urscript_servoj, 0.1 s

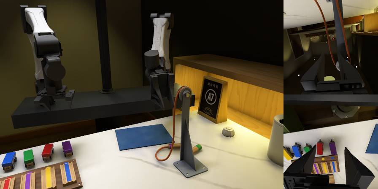R joints 18 2 117 62 90 22, 273 -215 913, -2 0 -100, 8 100 0, 75. L joints 30 3 148 -46 120 5, 458 167 939, 98 2 -22, -1 100 4, 35. Camera 1109 -90 1224, -92 23 -32, 25 97 -2
servoj([0.3068, 0.0413, 2.0385, 1.0794, 1.5690, 0.3847]) # right
rq_move(0) # right
servoj([0.5220, 0.0588, 2.5772, -0.8092, 2.1007, 0.0920]) # left
rq_move(136) # left

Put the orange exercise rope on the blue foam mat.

servoj([0.5220, 0.0606, 2.5772, -0.8092, 2.1007, 0.0903]) # left
rq_move(145) # left
